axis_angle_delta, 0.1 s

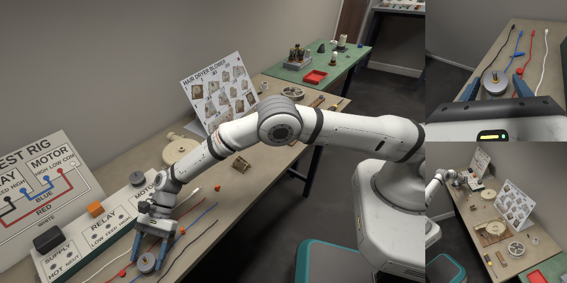R 719 390 37, -1 84 -54, 100 1 0, 70. Base. Camera 395 581 701, 31 -70 -64, -94 -34 -8

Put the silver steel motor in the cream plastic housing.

position: 0.0 0.0 0.0; gripper: 3.0
base: 0.0 0.0 0.0
